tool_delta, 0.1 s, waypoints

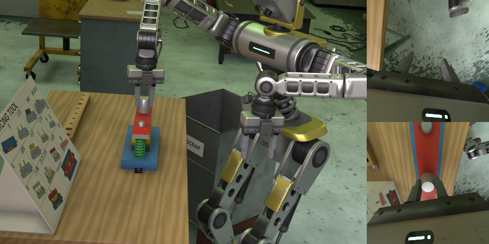R -75 666 1729, 0 100 0, 98 0 21, 31. L 258 692 1468, 0 100 0, 98 0 22, 68. Base. Camera 833, 3 38 92, 100 -7 0

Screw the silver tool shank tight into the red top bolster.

R500500500500500519508 L499501500499501500500 B500500500
